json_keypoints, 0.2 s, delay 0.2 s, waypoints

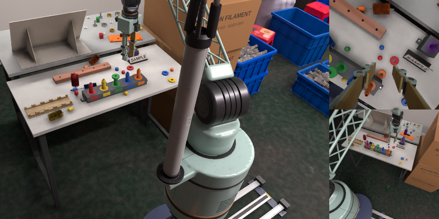R 884 -165 890, -2 1 -100, 43 -90 -2, 56. Base. Camera -435 635 1858, 56 -49 -67, -57 -81 11
{"arm": {"points": [885.7, -166.6, 1009.9, 867.4, -130.7, 890.7, 899.7, -199.1, 889.1]}, "base": [0.0, 0.0, 0.000]}

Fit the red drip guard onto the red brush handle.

{"arm": {"points": [905.6, -191.8, 984.9, 893.2, -155.6, 865.1, 916.3, -227.5, 864.8]}, "base": [0.0, -0.4, 0.000]}
